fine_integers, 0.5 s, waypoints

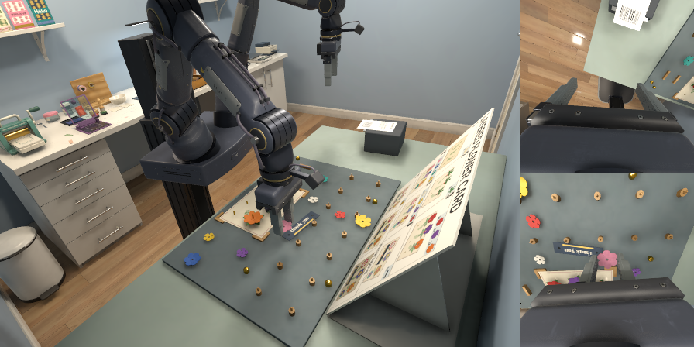R 469 -430 75, 1 0 -100, -22 -97 0, 35. L 469 162 228, 0 0 -100, 0 -100 0, 110. Base. Camera 653 -888 522, -37 76 -53, 92 36 -13
46896,-43000,7500,31192,-3532,151,3540,46900,16155,22813,-31397,-1,41,11000,0,0,0

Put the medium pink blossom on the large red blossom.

42071,-29445,7118,31446,-343,-3,3368,46901,16181,22809,-31403,-2,14,11000,-8,0,0
